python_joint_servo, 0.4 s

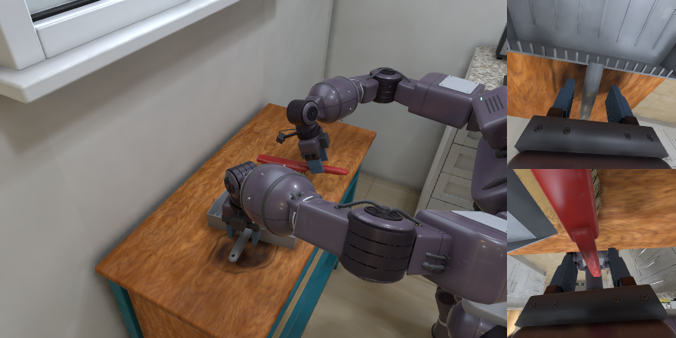R joints 133 40 -74 81 109 -103 63, 730 31 80, -37 -5 -93, 17 -99 -1, 52. L joints -21 136 55 84 -67 72 -53, 794 365 62, 0 1 -100, -99 -16 0, 52. Torso joints 23. Camera 468 914 783, 37 -68 -63, -87 -48 0
right.servo_j([2.330, 0.703, -1.295, 1.409, 1.905, -1.802, 1.097])
right.gripper.move(0.052)
left.servo_j([-0.358, 2.370, 0.963, 1.474, -1.176, 1.258, -0.918])
left.gripper.move(0.052)
torso.move(0.023)

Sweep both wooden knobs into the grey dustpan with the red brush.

right.servo_j([2.465, 0.758, -1.309, 1.513, 2.058, -1.822, 1.199])
right.gripper.move(0.092)
left.servo_j([-0.172, 2.278, 0.993, 1.633, -1.187, 1.421, -0.806])
left.gripper.move(0.092)
